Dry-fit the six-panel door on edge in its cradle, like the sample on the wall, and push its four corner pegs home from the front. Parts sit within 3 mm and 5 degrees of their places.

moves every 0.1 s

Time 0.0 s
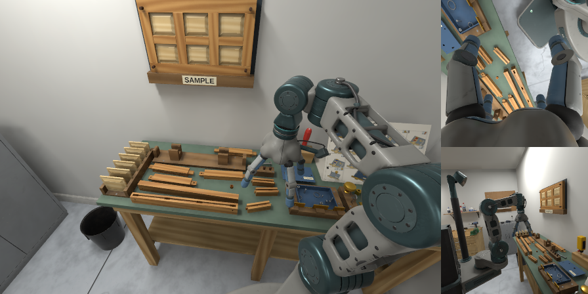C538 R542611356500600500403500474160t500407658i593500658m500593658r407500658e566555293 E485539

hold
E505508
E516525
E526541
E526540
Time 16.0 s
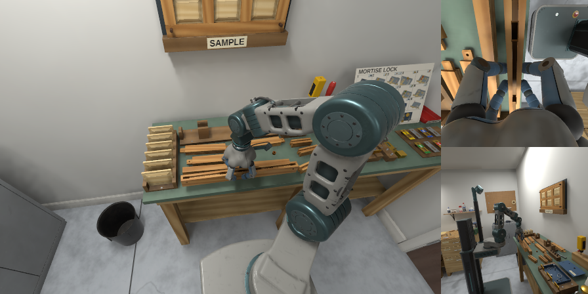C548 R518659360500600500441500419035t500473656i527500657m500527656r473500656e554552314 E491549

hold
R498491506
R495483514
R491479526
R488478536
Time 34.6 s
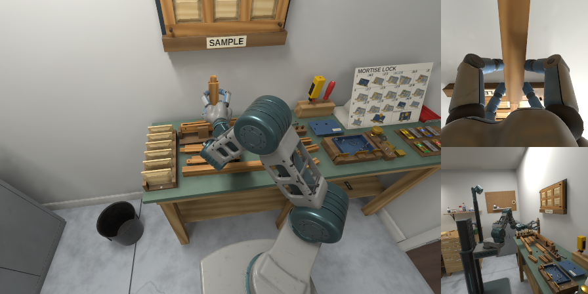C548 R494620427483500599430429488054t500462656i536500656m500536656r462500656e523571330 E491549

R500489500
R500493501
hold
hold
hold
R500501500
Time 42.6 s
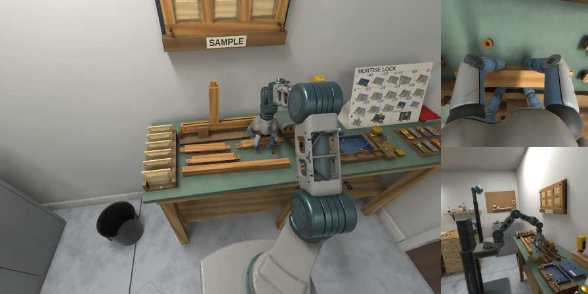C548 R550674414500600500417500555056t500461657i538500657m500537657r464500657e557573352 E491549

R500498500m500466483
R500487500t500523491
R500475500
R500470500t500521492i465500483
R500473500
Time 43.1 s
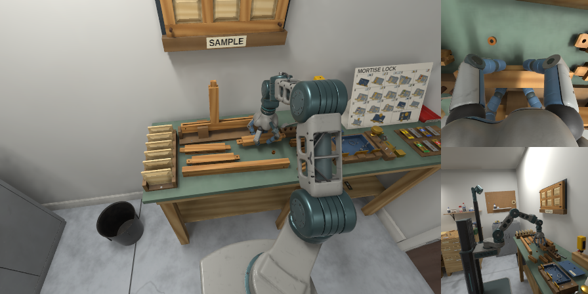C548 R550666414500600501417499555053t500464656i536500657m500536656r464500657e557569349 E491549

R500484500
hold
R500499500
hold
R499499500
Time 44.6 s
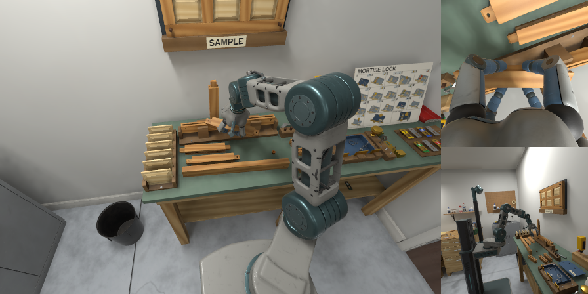C548 R514647412493592538446465577050t500466655i533500656m500535656r465500656e547556328 E491549

R461485497512512508500e492498488
R462486498512512509500
R464486498512511510500t500518493i469500484m500466483r534500483
R463487499512510510500
R465487499512510510500
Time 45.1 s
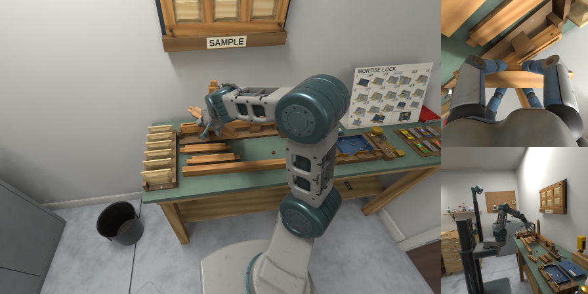C548 R491638412489578561474438574050t500466655i533500656m500535656r465500656e541556324 E491549

R467486499512510511500
R468486499512510512500
R469486501512510512500
R471487502511509512500
R473487503511508513500
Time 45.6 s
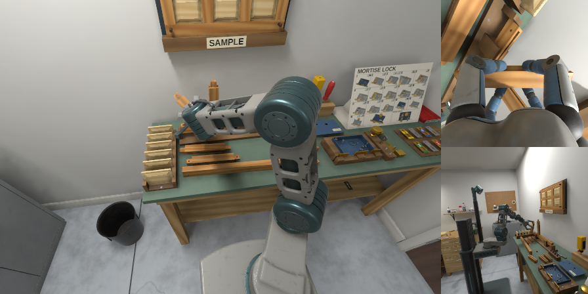C548 R475631413486561578503421561051t500466655i534500656m500536656r464500656e531556323 E491549

R477486505512508513500
R479486506512507513500
R483486508511506514500
R488487509511506514500
R493488511511506515500
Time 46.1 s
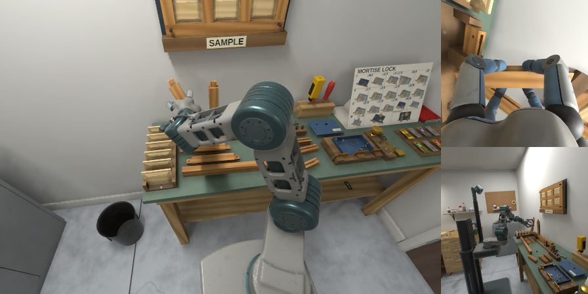C548 R465623417484539591531415542052t500465656i534500656m500536656r464500657e520559323 E491549

R494489511512505515500m499466484
R495490511512504515500m499466483
R494493510511503515500m499465483
R492496508511502515500i467501484m499465483r535501482
R491500506511502515500i467501484m499465483r535501482
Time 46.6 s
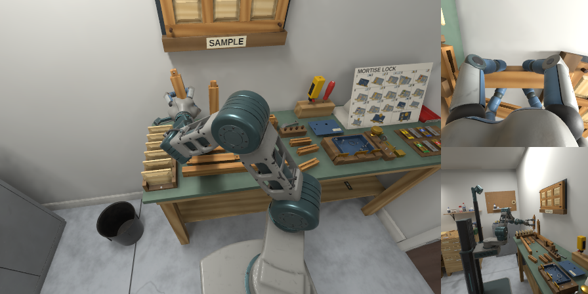C548 R462618422482517597555420524053t500465656i535500656m500537656r464500657e511566326 E491549

R492507504510502514500i467501484m499465483r535501482
R494513502509501512500i467501483m498465483r535501482
R497515500506500508500i467501483m498465483r535501482
R499514499503500504500t500519493i467501484m498465483r535501482
R500508500i467501484m498465483r536501482
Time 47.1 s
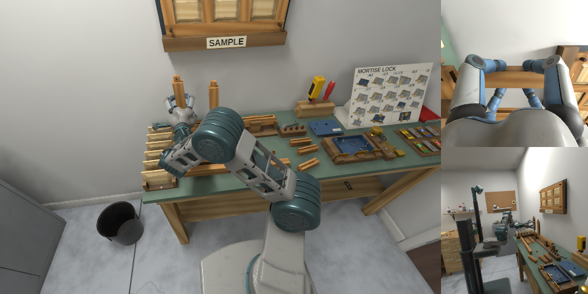C548 R459624423482501598570429513053t500465656i535500656m500537656r464500657e500578329 E491549

R500503501501500500500i467501484m498465483r536501482
R501500500i467501484m498465483r536501482
Ri467501484m498465483r536501482
R500500500i467501484m498465483r536501482
R500502500i467501484m498465483r536501482
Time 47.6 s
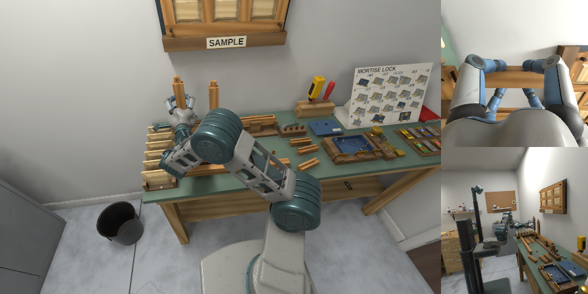C548 R459625424482500598570429513053t500465656i535500656m500537656r464500657e500579330 E491549

R500504500i467501484m498465483r536501482
R500505500i467501484m498465483r536501482
R500507501i467501484m498465483r536501482
R501509500i467501484m498465483r536501482
R501511500i467501484m498465483r536501482
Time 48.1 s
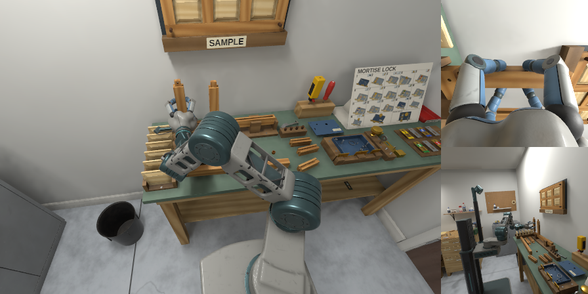C548 R460628424482500598570429513053t500465656i535500656m500537656r464500657e498581330 E491549

R500512500i467501484m498465483r536501482
R500513500i467502484m498465483r536501482
R500508500i467502484m497465483r536502482
Ri467502484m497465483r536502482
Ri467502484m497465483r536502482
Ri467502484m497465483r536502482
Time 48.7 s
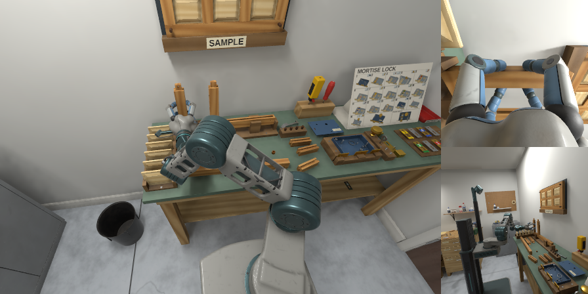C548 R459632424482500598569429513053t500465656i535500657m500537656r463500657e496585331 E491549

Rt500514495i474501489m498473488r528501488
Rt500505499i491501497m499490497r510501497
Rt500499500i501500500m500501500r499500500
Rt500497500i503500500m500503500r497500500
R500502500t500496500i504500500m500505500r495500500
Rt500494500i507500500m500506500r494500500
Rt500492501i508500500m500506500r494500500
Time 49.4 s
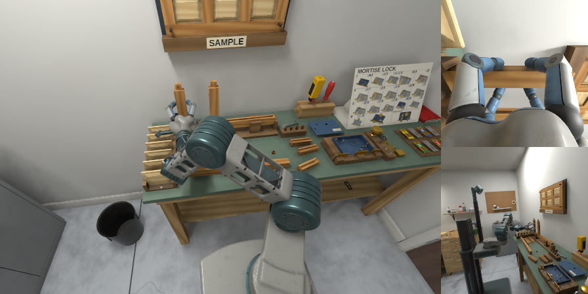C548 R459633424482500598569429513066t500458656i542500657m500543657r457500657e496585331 E491549

Rt500495501i506500500m500504500
R501500498t500498501i502500501m500501501r498500501
R503500487
R505499475499500500500m500501500
R504499471494500499500t500506499i491500498m500492498r509500498
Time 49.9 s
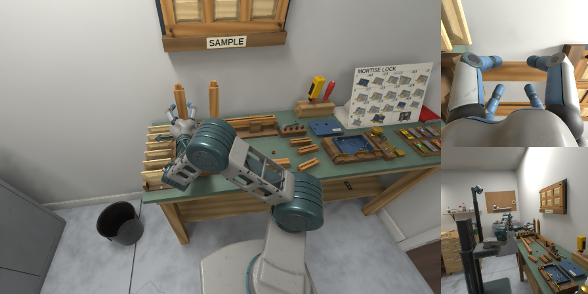C548 R461633417482502598569429514072t500455657i546500658m500546657r454500658e497584327 E491549

R503500474488501499500t500501500i498500500m500499500r502500500
R502503483484501498500t500506499i490500498m500491499r509500498
R500506490481500498500t500498501i503500501m500502501r497500501
R500510496480500498500i503500500
R500511498481501498500
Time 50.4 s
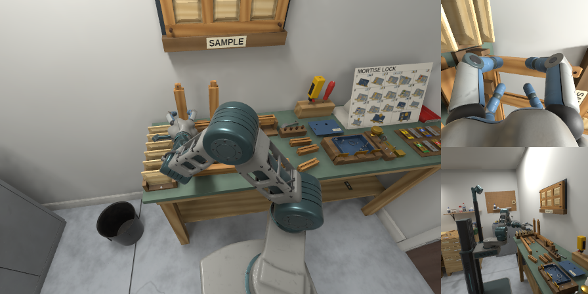C548 R462636410483529594568434533066t500457658i541500657m500542657r458500657e507569322 E491549

R502513498481501498500t500499500r498500500
R503513497481500498500
R506513497481500498500
R506513498480501498500
R507513498480501498500
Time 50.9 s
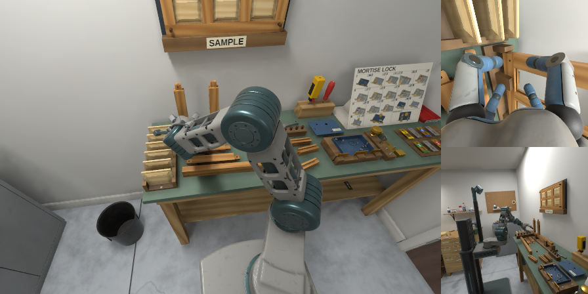C548 R464645408486560579566446553069t500456658i544500657m500544657r456500657e516563325 E491549

R508512497481501498500
R511512497481501498500
R511511498481501498500
R513510499481501498500
R514509499481501497500
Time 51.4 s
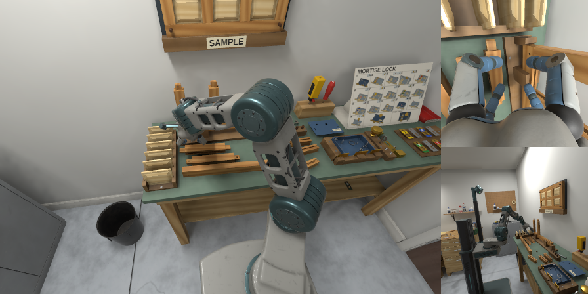C548 R470652406491586550565467568069t500456658i544500657m500544657r456500657e521561330 E491549

R516507500481501497500
R516507500482501497500
R518507500482501497500
R518508500481501497500
R517512501481501497500
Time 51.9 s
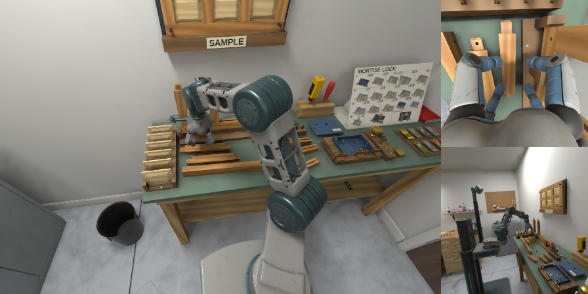C548 R479657405497598519565488575069t500456658i544500657m500544657r456500657e523564339 E491549

R514515502483500497500
R509516501486500498500e498518523
R505514501490500499500
R503508501495501499500
hold
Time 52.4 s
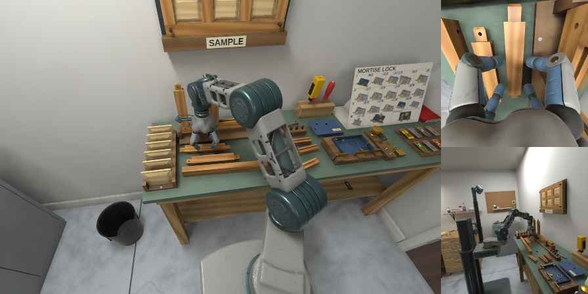C548 R483663404501600500565500576069t500456658i544500657m500544657r456500657e522571350 E491549

R499500499500500500500
hold
R500501501
R500508501
R500515501
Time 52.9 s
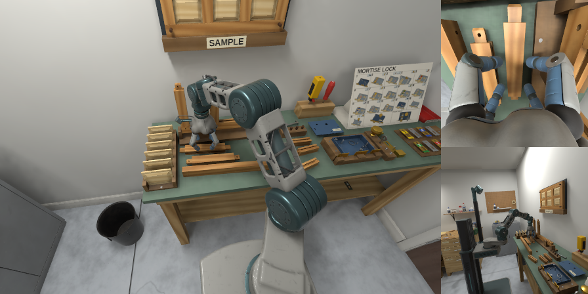C548 R483665405500600500565500576069t500456658i544500657m500544657r456500657e521572350 E491549

R500518500
R500517500
R500517499
R500515500
R500509500
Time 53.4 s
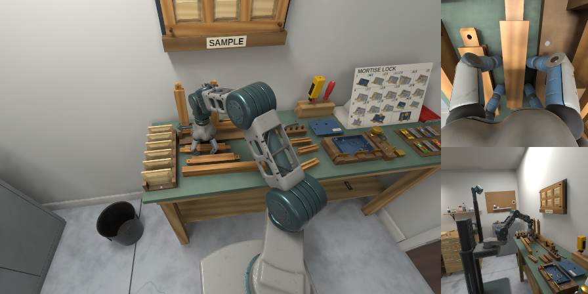C548 R483673405501600500565500576069t500456658i544500657m500544657r456500657e520575352 E491549

hold
hold
Rt500505500i495500500m500495500r505500500
hold
Rt500505500m500495500r505500500
Rt500505500i496500500m500495500r505500500
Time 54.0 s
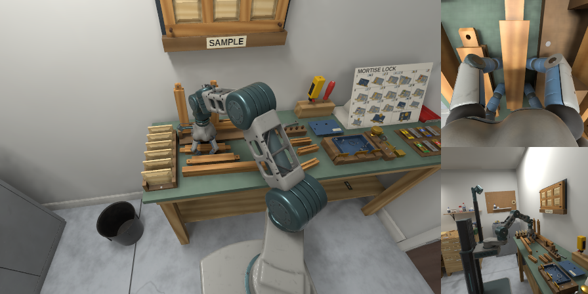C548 R483674405500600500565500576061t500460658i540500657m500540658r460500657e519575353 E491549

Rt500501500i499500500m500499500r501500500
Rt500510496i485500495m500485495r515500495
Rt500519492i471500488m500471488r528500488
Rt500525489i463500482m500462482r537500482
R500497500
R500486500t500522491m500465483r534500484
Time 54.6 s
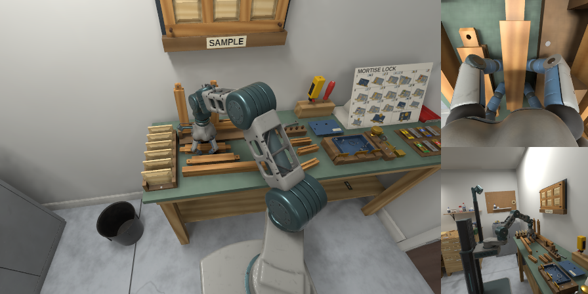C548 R483674405500600500565500576052t500465656i536500656m500536657r464500656e520575353 E491549

R500475500
R500471500
R501474500
R500484500
R500494500
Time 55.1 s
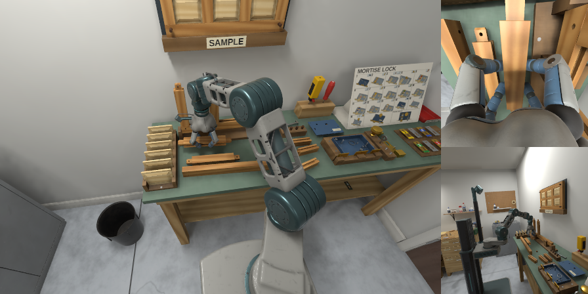C548 R483662405500600500565500576052t500465656i536500656m500536657r464500656e521571350 E491549

hold
hold
R502494500503496500500
R505487501507493501500
R510482502510490501500
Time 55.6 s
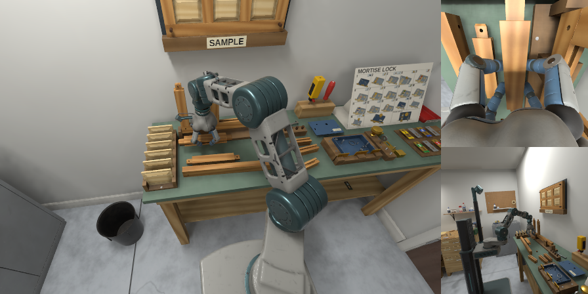C548 R484659405500600505561496579052t500465656i536500656m500536657r464500656e523569347 E491549

R515482504512488501500
R518483506514486500500
R519484507514486499500
R519485507514487498500
R519487508514487498500
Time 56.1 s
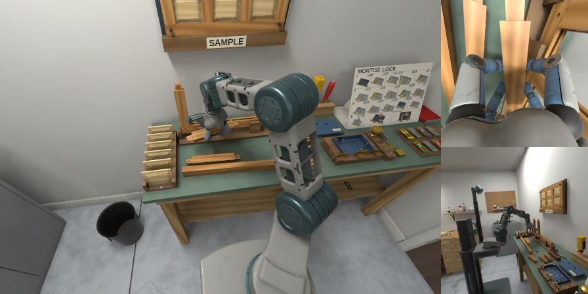C548 R494650410496595531537473589052t500465656i536500656m500536657r464500656e534561336 E491549

R519487508514487497500
R518487509514488496500
R517487509514488496500
R517487509515488495500
R517487509515488494500
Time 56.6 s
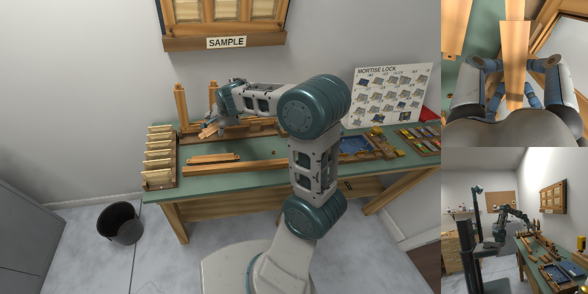C548 R504642415492584554513447584052t500465656i536500656m500536657r464500656e543557327 E491549

R516487509514489494500
R516487510514490494500
R516487510515490493500
R515487510515490492500
R514487510515490492500i465501483m501465482
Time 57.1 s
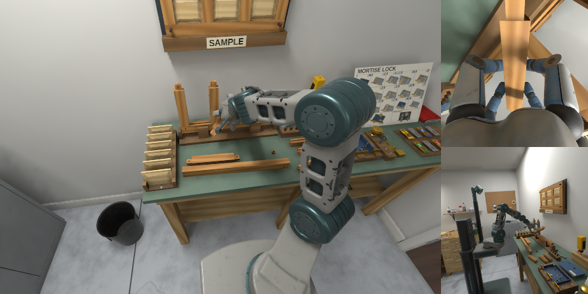C548 R512635421490567573489426566052t500465656i536500656m500536657r464500656e549555321 E491549

R515487510515491492500
R515487510515492492500
R514486510515493491500
R514486511515493490500
R514487511515493490500
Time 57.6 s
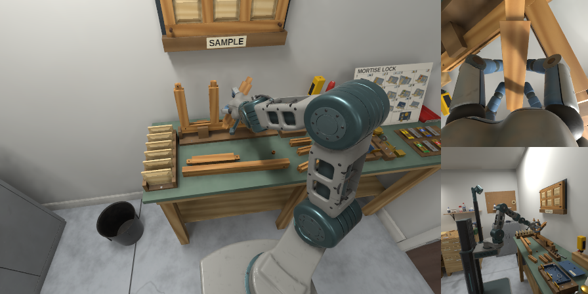C548 R520627428487546588467415540052t500465656i536500656m500536657r464500656e553555319 E491549

R514487510516494490500
R513487509516495489500
R512486509515496489500e502506504
R512487509515496489500
R511488507515497489500
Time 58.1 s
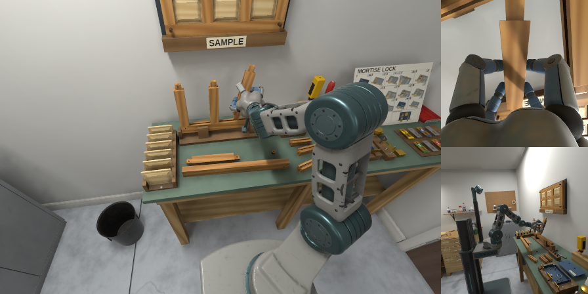C548 R526620433486522596447416512052t500465656i536500656m500536657r464500656e555557321 E491549

R508492506516497489500
R507498504516498488500
R506507502514500489500
R502514501512500491500t500521492i465501483m501465482r534501483
R499517500508499494500i465501483m501465482r534501483
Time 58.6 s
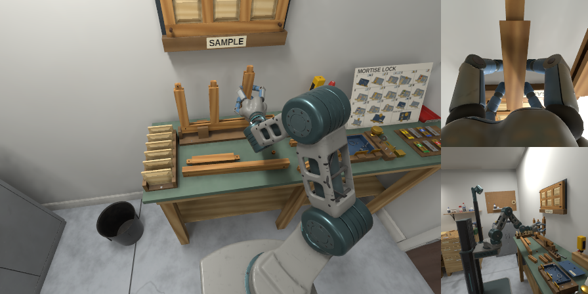C548 R529622434485501599431428490052t500465656i536500656m500536656r464500656e548564331 E491549

R500516499504500497500i465501483m501465482r534501483
R500509500i465501483m501465482r534501484
Ri465501483m501465482r534501483
R500500500500500500500i465501483m501465482r534501483
Ri465501483m501465482r534501483
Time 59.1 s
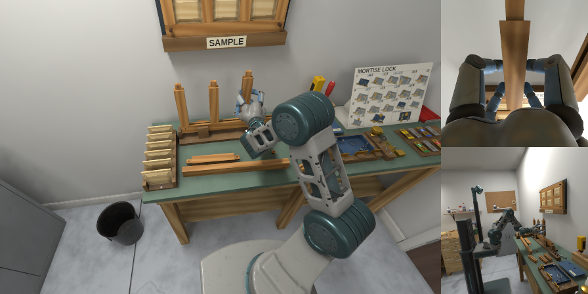C548 R529625434486499599430429489052t500465656i536500656m500536656r464500656e544570334 E491549

R500499500i465501483m501465482r534501483
Ri465501483m501465482r534501483
R500502500i465501483m501465482r534501483
R500504500i465501483m502465482r534501483
R500506500500499500500i465501483m502465482r534501483
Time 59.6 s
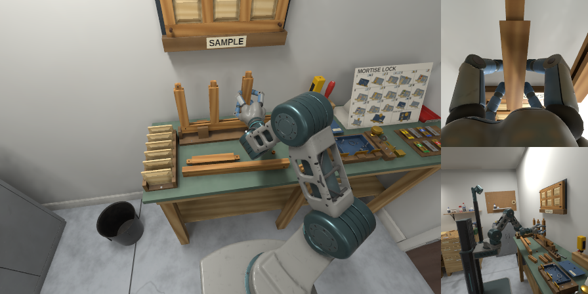C548 R529626434485499599430429489052t500465656i536500656m500536656r464500656e544571335 E491549

R500507500i465501483m502465482r534501483
R500510500i465501483m502465482r534501483
R499511499i465501483m502465482r534501483
R500513499i465501483m502465482r534501483
R500513500i465501483m502465482r534501483
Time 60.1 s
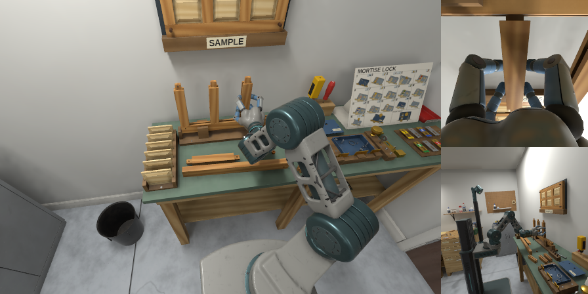C548 R529632434485499599430429488052t500465656i536500656m500536656r464500656e542575337 E491549

R500508500i465501483m502465482r534501483
Ri465501483m502465482r534501483
Ri466501483m502465482r534501483
Ri466501483m502465482r534501483
R500502500t500516495i473501489m501472488r526501489
Rt500505498i491500497m501490497r509500497
Rt500499500i501500500m500501500r499500500
Rt500497500i503500500m500503500r497500500
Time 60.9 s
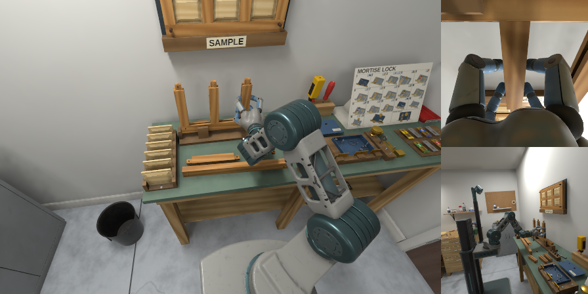C548 R529633434485498599430429488056t500463656i538500656m500538657r462500657e542577338 E491549

Rt500495500i505500500m500504500r496500500
Rt500493500i507500500m500506500r493500500
Rt500493501i507500501m500507500r493500501
Rt500496501i504500501m500504500r495500501
R501499498i501500501r498500501
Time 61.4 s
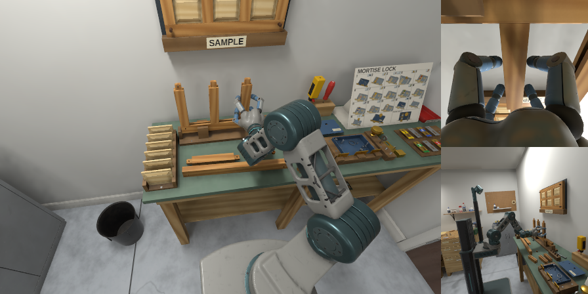C548 R529634434485499599430429488072t500455657i545500657m500545657r455500657e542577338 E491549

R502499486
R503500474499500500500r501500500
R502500471495500499500t500504500i494500499m500494500r507500499
R498502476490500499500t500500501i499500500m500500501r501500500
R490506484485500498500t500500501m500500501
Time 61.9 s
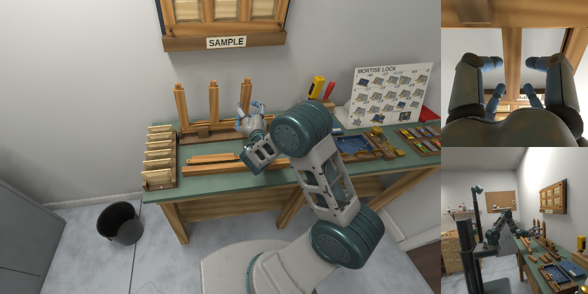C548 R529634422485509598429429496068t500456658i543500657m500543657r457500657e543572329 E491549

R484508490482501498500t500499500m500502500e508465486
R479510494481501497500e511471485
R478510494480500497500i501500500
R477511493480499498500
R478511492480499498500
